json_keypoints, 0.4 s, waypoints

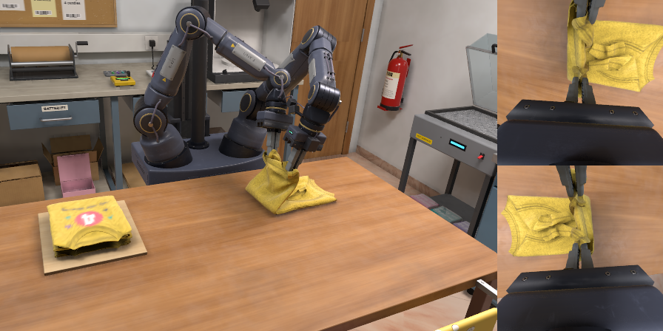R 375 92 132, 38 -22 -90, 5 -96 26, 4. L 485 97 130, -12 -26 -96, -5 97 -26, 7. Base. Camera 1470 -568 672, -80 43 -42, 44 90 7
{"right": {"points": [329.3, 119.0, 239.8, 374.8, 103.9, 129.1, 376.0, 80.6, 135.4]}, "left": {"points": [499.9, 128.8, 245.1, 484.5, 110.3, 126.8, 485.9, 84.6, 133.6]}, "base": [0.0, 0.0, 0.000]}

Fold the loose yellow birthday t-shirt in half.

{"right": {"points": [327.0, 155.6, 215.7, 372.7, 135.3, 105.9, 374.0, 110.9, 113.9]}, "left": {"points": [497.0, 166.4, 220.6, 482.3, 140.1, 103.7, 483.5, 116.2, 111.7]}, "base": [-0.1, 0.0, 0.000]}
